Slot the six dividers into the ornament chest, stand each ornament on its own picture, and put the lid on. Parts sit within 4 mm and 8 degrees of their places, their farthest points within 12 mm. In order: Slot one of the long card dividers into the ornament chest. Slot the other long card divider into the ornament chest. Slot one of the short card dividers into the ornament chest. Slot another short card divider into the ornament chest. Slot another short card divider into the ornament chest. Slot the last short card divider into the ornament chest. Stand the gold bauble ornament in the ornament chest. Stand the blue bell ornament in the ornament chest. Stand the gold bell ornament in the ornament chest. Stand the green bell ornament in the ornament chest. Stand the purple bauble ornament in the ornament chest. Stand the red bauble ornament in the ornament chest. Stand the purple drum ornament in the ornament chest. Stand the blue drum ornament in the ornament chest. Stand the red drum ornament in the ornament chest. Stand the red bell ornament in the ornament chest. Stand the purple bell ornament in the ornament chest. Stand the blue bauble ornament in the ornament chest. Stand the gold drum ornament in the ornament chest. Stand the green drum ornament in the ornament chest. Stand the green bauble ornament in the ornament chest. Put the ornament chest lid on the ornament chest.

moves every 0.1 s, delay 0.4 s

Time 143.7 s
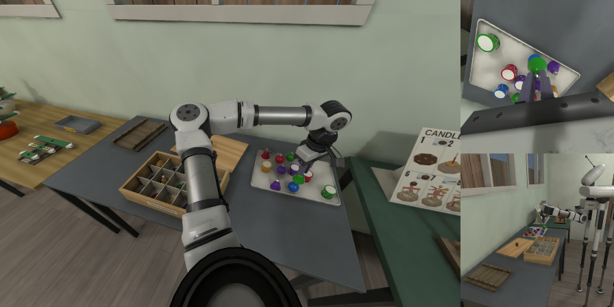C544 R559611341501600500411501455012e472554333

R443500499
R444500500
R444500500
R443500500
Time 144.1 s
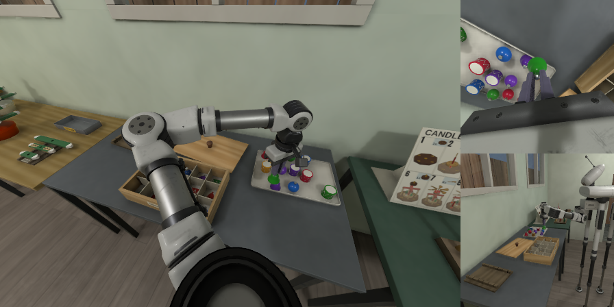C544 R535611341500600500411500454012e449555323

R443500500
R443500500
R444500500
R444500500e477515459
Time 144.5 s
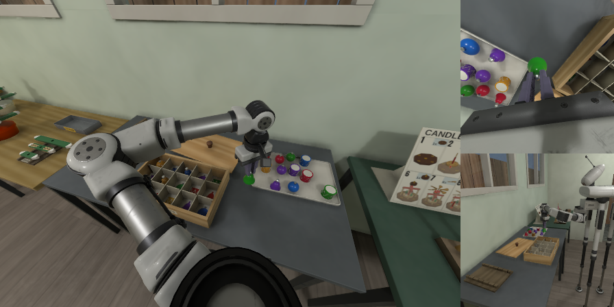C544 R511611341500600500411500454012e430558308

R443500499499500500500e480515459
R443500500e484507459
R443500500e489490458
R443500500e492489461
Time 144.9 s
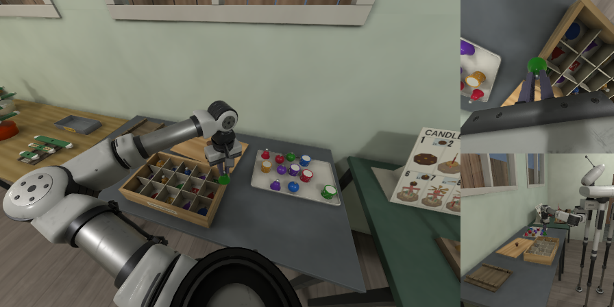C544 R487611341500600500411500454012e417563289

R443500499
R444500499
R444500500
R444500500
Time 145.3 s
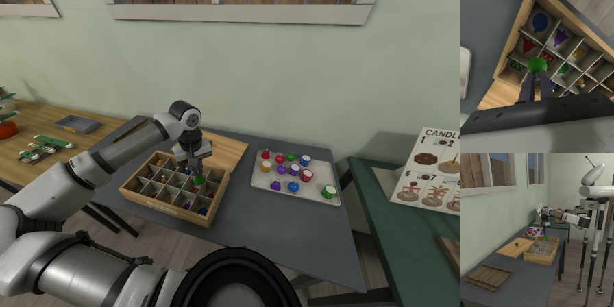C544 R463611341500600500411500454012e410565271

R443500500
R443500499
R444500499
R447502500
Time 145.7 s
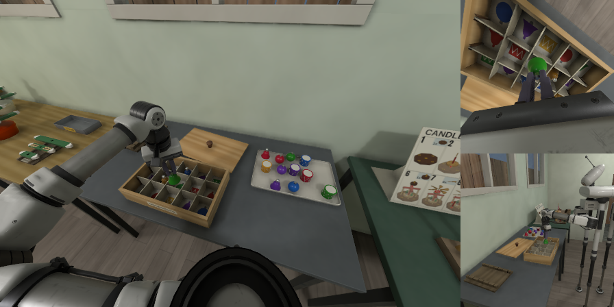C544 R439611341500600500411500454012e408566259

R453505500
R467508500
R481508500
R492506501
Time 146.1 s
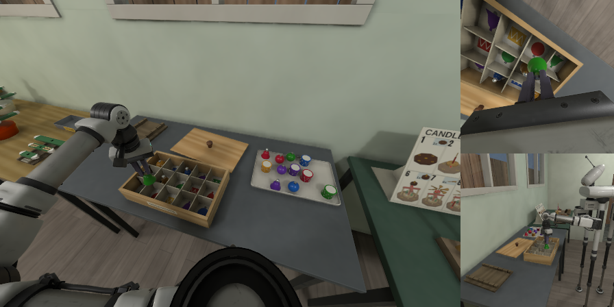C544 R416611341500600500411500454012e407568253

R497505501500500500500
hold
hold
hold
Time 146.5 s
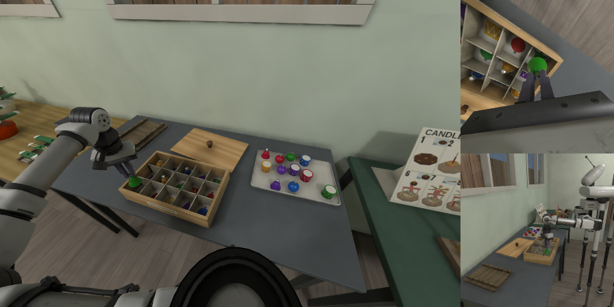C544 R403614341500600500411500454012e407569252

R500509500
R500519501
R500530501
R500533500
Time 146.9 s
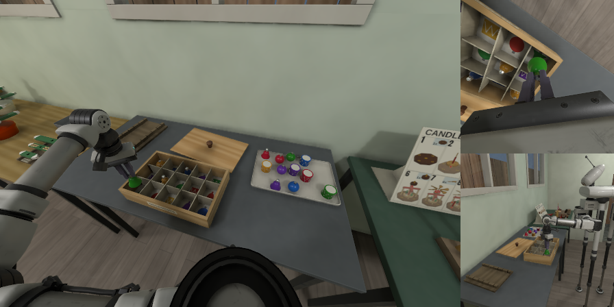C544 R403615341500600500411500455012e407570252

R500529499
R500520500
R500511500
R500506500
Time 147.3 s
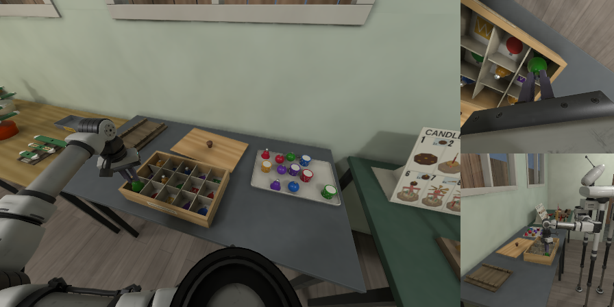C544 R403624341500600500411500455012e406573252

hold
hold
hold
R500500500500500500508
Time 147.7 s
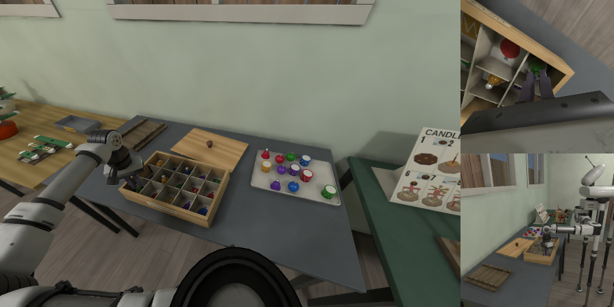C544 R403631341500600500411500454012e406578251

hold
hold
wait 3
R500497500
R500492500
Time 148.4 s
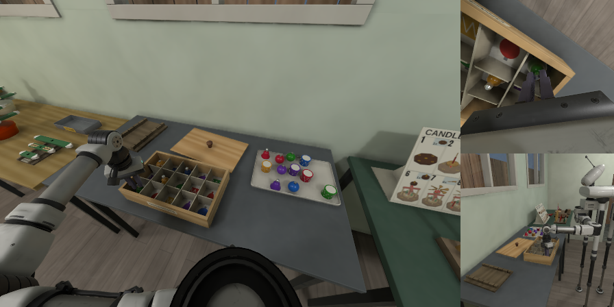C544 R403632341500600500411500454014e406578251

R500486500
R500480500
R506477501
R516477503
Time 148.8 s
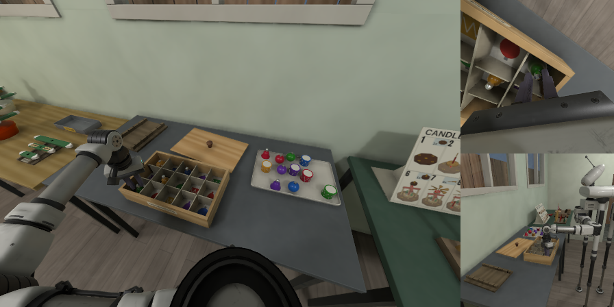C544 R403631341500600500411500454020e406578251

R531482506
R544491509
R552499510
R554500510
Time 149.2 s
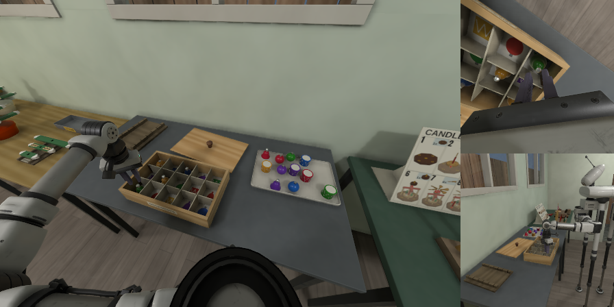C544 R404623342500600500411500454020e406574252

R555500510
R555500510
R554500510
R554500510
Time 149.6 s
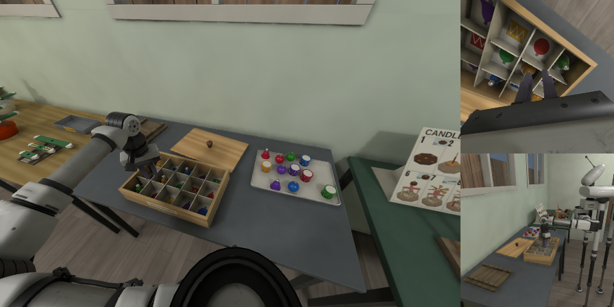C544 R423619345500600500411500454020e407571256

R554500509
R555500509
R555500510500500500500e511500536
R555500510
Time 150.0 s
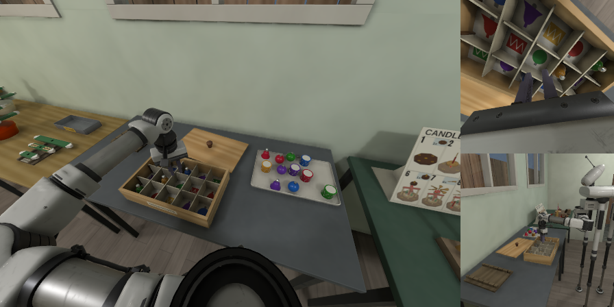C544 R446619349500600500411500454020e408570266

R554500510
R554500510
R554500510501500500500
R554500510
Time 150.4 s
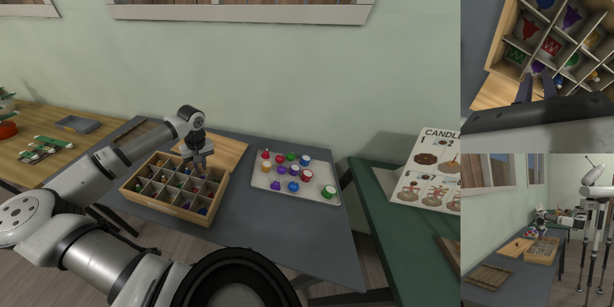C544 R469619353500600500411500454020e412569281

R554500510500500500503
R554500510
R555500510
R555500510
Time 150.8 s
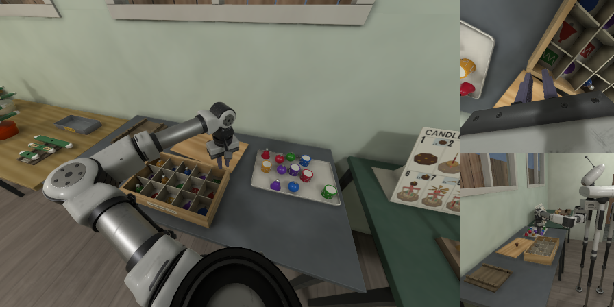C544 R495619357499600500411499454020e424566302

R554500509
R554501509
R554501510
R555501510501501500500
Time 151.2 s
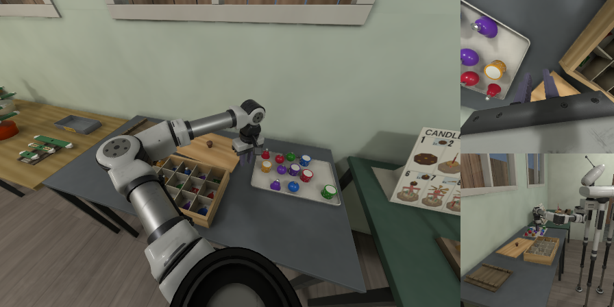C544 R515619361499600499411499454023e435565314

R552504509
R547509508501500499500
R535513506
R520514504
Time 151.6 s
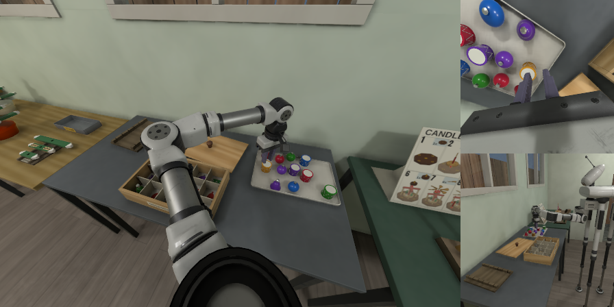C544 R538620365499600499411499454023e453564327

R508512502
R502507501
R500504500
hold
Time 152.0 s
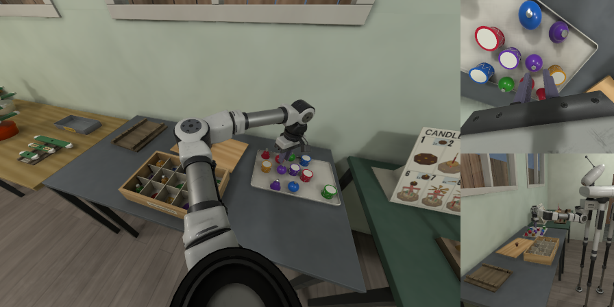C544 R555624367500600499411500455023e470566335

hold
hold
R500506499
R500512498500500500497
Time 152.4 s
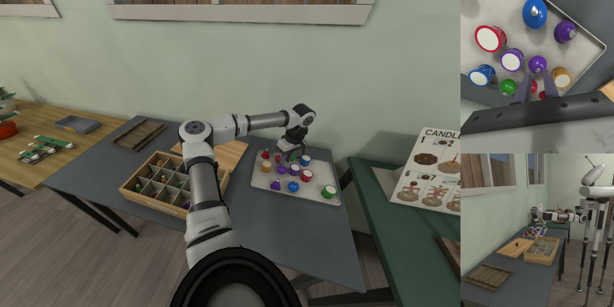C544 R557626368500600500411500455023e472568336

R500513499
R500510500
R500507500
R500504500
R500502500500500501497
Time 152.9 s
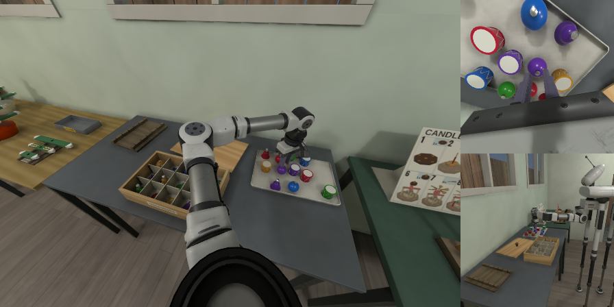C544 R557630367500600500411500455023e472569336

hold
R500500500500500500497
hold
R500500500500500500497
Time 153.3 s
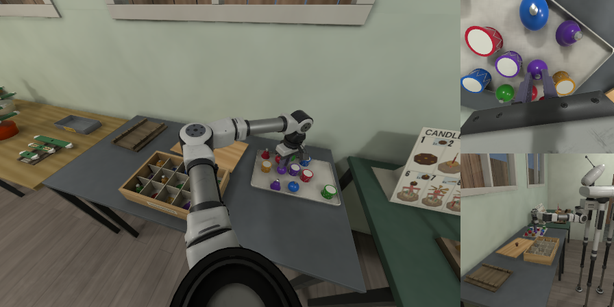C544 R557632367500600500411500455017e472570336

hold
R500500500500500500497
hold
hold
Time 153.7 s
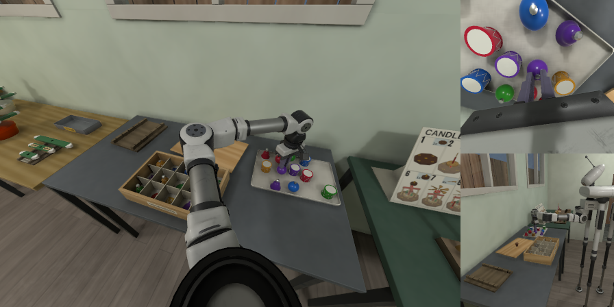C544 R557632367500600500411500455011e472570336

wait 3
R500491500
R500480500
R499464500
R497454500
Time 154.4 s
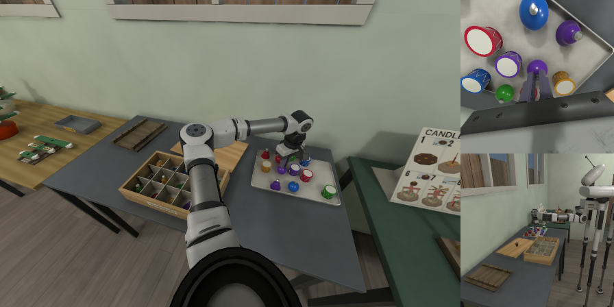C544 R557632367500600500411500455009e472570336

R482456499
R466467497
R453482495
R447494494
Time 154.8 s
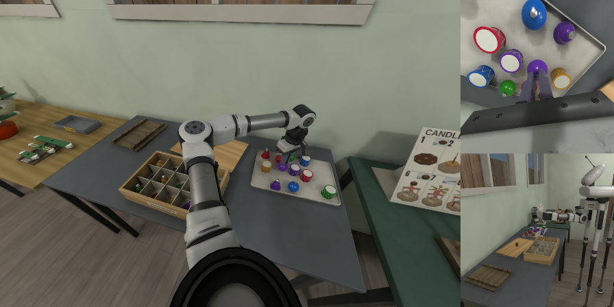C544 R556624367500600500411500455009e472566336

R444499494
R444500494e454507474
R444500494
R444500494
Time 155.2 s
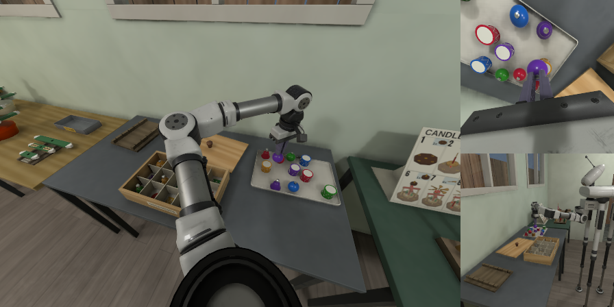C544 R544610366500600500411500455009e462559331

R444500494499500500500
R444500494
R444500494
R444500494
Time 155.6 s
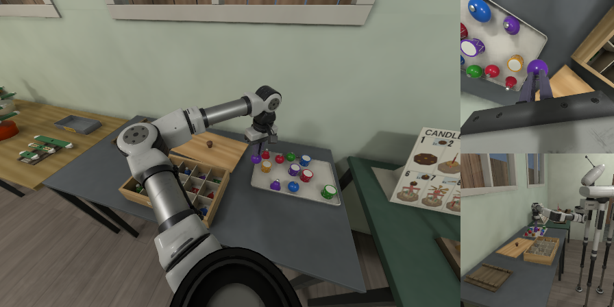C544 R521610364500600501411500455009e442562320

R444500494
R445501494
R448503495
R454505496
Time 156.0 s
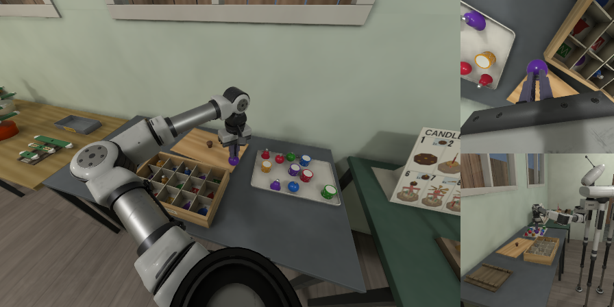C544 R497610361500600500411500455009e427564305

R467507497
R481508498
R492507499
R497505500
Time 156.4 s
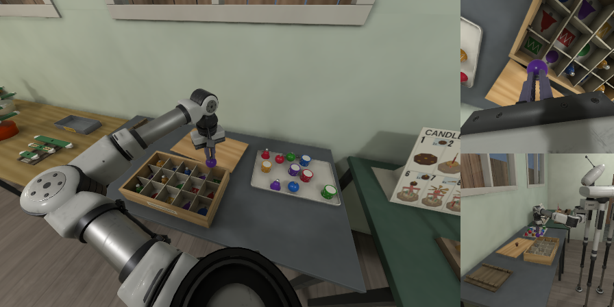C544 R474610359500600500411500455009e417566290

hold
hold
hold
R501509499
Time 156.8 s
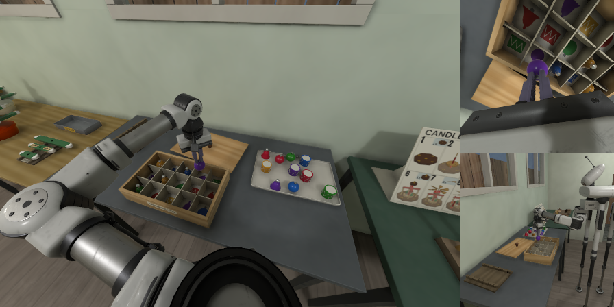C544 R464613358500600500411500455009e414568284

R502520498
R502530498
R501534499
R501529499
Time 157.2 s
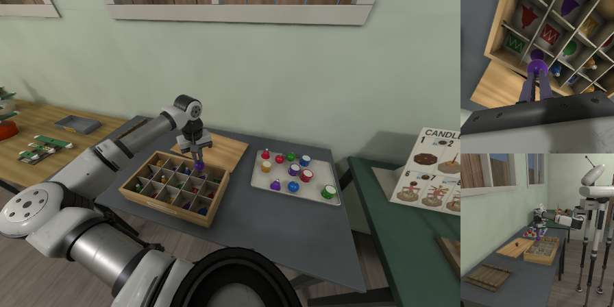C544 R464614358500600500411500455009e414569284

R500520499
R500511500
R500506500
R500503500
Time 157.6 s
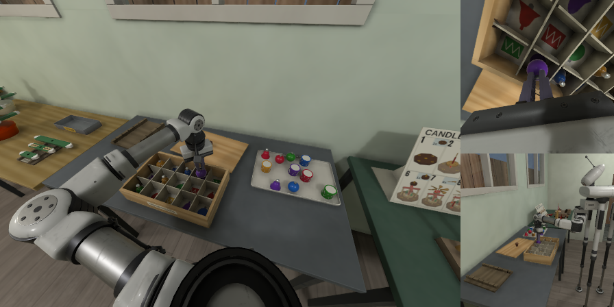C544 R465627358500600500411500455009e413574284

hold
hold
R500500500500500500508
hold
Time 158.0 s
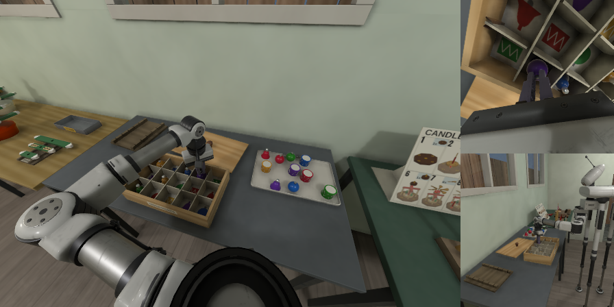C544 R465631358500600500411500455009e413577284

hold
hold
R500497500
R500493500
R500487500
